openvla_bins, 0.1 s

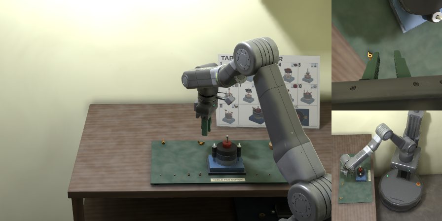R 150 73 2036, 0 89 46, -40 42 -82, 26. Camera 1965, 0 -89 -46

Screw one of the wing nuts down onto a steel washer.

125 130 143 128 128 128 61
